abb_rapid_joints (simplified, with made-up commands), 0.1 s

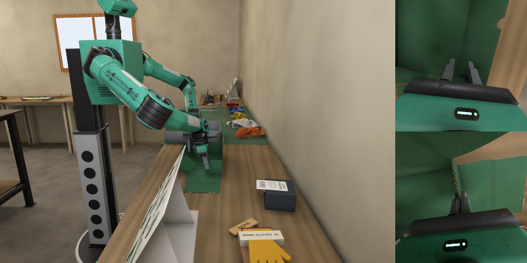R joints 61 40 -99 105 48 -68 78, 515 -169 49, 20 -1 -98, -2 -100 0, 2. L joints 60 38 -104 110 58 -51 -12, 424 71 43, 0 -34 -94, -100 2 -1, 31. Torso joints 764. Base. Camera 558 -1353 569, -7 96 -28, 100 7 -2
T_ROB_R: MoveAbsJ [61.2,40.0,-99.2,105.1,47.6,-67.6,77.8], v10, fine, tool0;
T_ROB_R: g_MoveTo 2.0;
T_ROB_L: MoveAbsJ [60.1,37.7,-103.5,109.8,58.4,-50.6,-11.6], v10, fine, tool0;
T_ROB_L: g_MoveTo 30.5;
Set_torso [763.6];
Set_base [0.0,0.0,0.0];

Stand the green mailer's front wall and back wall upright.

T_ROB_R: MoveAbsJ [61.1,39.7,-99.4,104.5,48.0,-67.6,77.3], v30, fine, tool0;
T_ROB_R: g_MoveTo 0.0;
T_ROB_L: MoveAbsJ [60.5,36.3,-103.1,105.3,61.9,-49.5,-15.6], v200, fine, tool0;
Set_base [-0.1,0.0,0.0];
